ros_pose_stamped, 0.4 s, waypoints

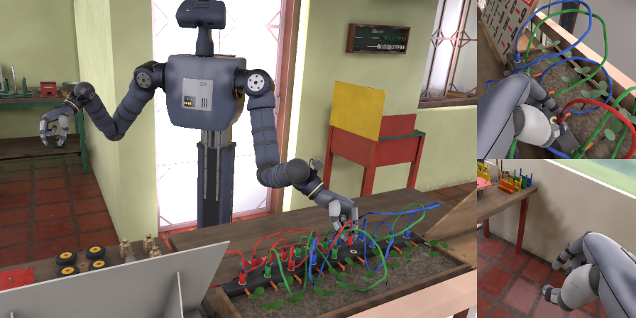R 419 -413 214, 36 16 -92, 74 -65 17, 15, tips 15 25 124, 15 68 126, 6 43 74, -10 40 66, -21 39 59. L 526 602 116, 62 33 -71, 48 -88 0, 2, tips 13 -34 124, 16 -57 127, 7 -45 65, -10 -42 57, -21 -41 52. Base. Camera 1451 557 611, -91 -26 -32, -29 96 4
right_pose: {position: {x: 0.4192, y: -0.4131, z: 0.2143}, orientation: {x: 0.886, y: 0.419, z: 0.201, w: 0.003}}
right_gripper: {position: 0.0154}
right_thumb: {thumb_x: 0.0153, thumb_y: 0.0254, thumb_z: 0.1243}
right_index: {index_x: 0.0154, index_y: 0.0683, index_z: 0.1257}
right_middle: {middle_x: 0.0064, middle_y: 0.0433, middle_z: 0.0740}
right_ring: {ring_x: -0.0101, ring_y: 0.0405, ring_z: 0.0657}
right_little: {little_x: -0.0211, little_y: 0.0394, little_z: 0.0591}
left_pose: {position: {x: 0.5257, y: 0.6016, z: 0.1155}, orientation: {x: -0.897, y: -0.227, z: -0.368, w: 0.093}}
left_gripper: {position: 0.0023}
left_thumb: {thumb_x: 0.0131, thumb_y: -0.0338, thumb_z: 0.1244}
left_index: {index_x: 0.0157, index_y: -0.0574, index_z: 0.1266}
left_middle: {middle_x: 0.0069, middle_y: -0.0448, middle_z: 0.0646}
left_ring: {ring_x: -0.0097, ring_y: -0.0424, ring_z: 0.0575}
left_little: {little_x: -0.0213, little_y: -0.0414, little_z: 0.0521}
base: {forward: 0.0000, left: 0.0000, turn_left: 0.000}

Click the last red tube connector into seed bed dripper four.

right_pose: {position: {x: 0.4193, y: -0.4134, z: 0.2141}, orientation: {x: 0.886, y: 0.419, z: 0.201, w: 0.003}}
right_gripper: {position: 0.0149}
right_thumb: {thumb_x: 0.0149, thumb_y: 0.0254, thumb_z: 0.1240}
right_index: {index_x: 0.0153, index_y: 0.0680, index_z: 0.1256}
right_middle: {middle_x: 0.0064, middle_y: 0.0434, middle_z: 0.0741}
right_ring: {ring_x: -0.0098, ring_y: 0.0408, ring_z: 0.0650}
right_little: {little_x: -0.0207, little_y: 0.0395, little_z: 0.0592}
left_pose: {position: {x: 0.5192, y: 0.6152, z: 0.1059}, orientation: {x: -0.897, y: -0.224, z: -0.369, w: 0.092}}
left_gripper: {position: 0.0000}
left_thumb: {thumb_x: 0.0157, thumb_y: -0.0425, thumb_z: 0.1222}
left_index: {index_x: 0.0176, index_y: -0.0461, index_z: 0.1228}
left_middle: {middle_x: 0.0069, middle_y: -0.0448, middle_z: 0.0642}
left_ring: {ring_x: -0.0098, ring_y: -0.0424, ring_z: 0.0575}
left_little: {little_x: -0.0215, little_y: -0.0416, little_z: 0.0520}
